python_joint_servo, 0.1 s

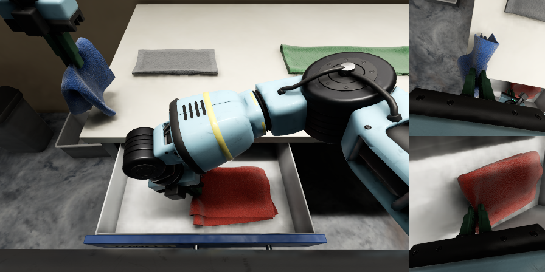R joints 118 -7 -110 93 89 -93 101, 375 25 717, -1 -38 -92, 0 -92 38, 8. L joints 128 43 -78 86 92 -106 42, 576 280 955, 0 0 -100, -1 -100 0, 9. Torso joints 317. Base. Head 0 56. Camera 213 0 1205, 56 0 -83, 0 -100 0
right.servo_j([2.063, -0.117, -1.921, 1.620, 1.550, -1.619, 1.755])
right.gripper.move(0.008)
left.servo_j([2.231, 0.759, -1.358, 1.499, 1.613, -1.845, 0.739])
left.gripper.move(0.009)
torso.move(0.317)
base.move(0.000, 0.000, 0.000)
head.move(0.001, 0.976)

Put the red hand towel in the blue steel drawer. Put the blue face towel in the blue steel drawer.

right.servo_j([2.057, -0.167, -1.947, 1.559, 1.565, -1.620, 1.740])
right.gripper.move(0.001)
left.servo_j([2.230, 0.759, -1.358, 1.499, 1.613, -1.844, 0.738])
left.gripper.move(0.006)
head.move(0.003, 0.977)
